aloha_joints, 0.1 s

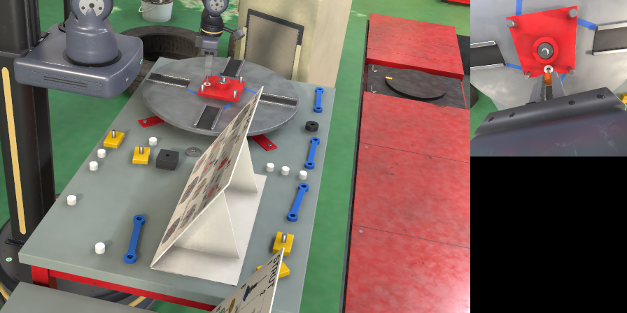R joints -23 38 112 1 30 13, 372 137 114, -1 0 -100, 16 -99 0, 15. Torso joints 584. Base. Camera 710 -1619 1011, -11 82 -56, 98 19 9
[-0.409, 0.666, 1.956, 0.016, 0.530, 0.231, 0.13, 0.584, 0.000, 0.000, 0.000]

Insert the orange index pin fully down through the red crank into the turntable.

[-0.408, 0.676, 1.956, 0.017, 0.520, 0.229, 0.00, 0.585, 0.000, 0.000, 0.000]
